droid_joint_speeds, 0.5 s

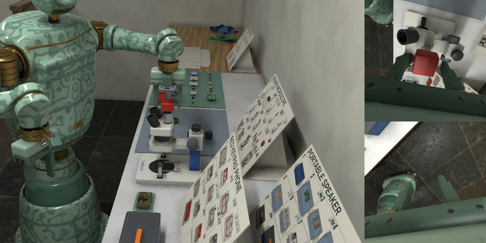R joints 90 80 -71 102 134 -124 66, 436 -464 238, 0 0 -100, 0 -100 0, 53. L joints 96 12 -69 81 137 -141 -125, 524 39 273, 0 0 -100, 92 39 0, 65. Torso joints 286. Base. Camera 1117 -1066 826, -39 81 -44, 89 45 3

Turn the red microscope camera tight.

[0.00, 0.00, 0.00, 0.00, 0.00, 0.00, 0.00, 0.51, 0.30, 0.09, -0.44, 0.01, -0.03, 0.59, 1.58, 0.41, 0.000, 0.000, 0.000, 0.000]
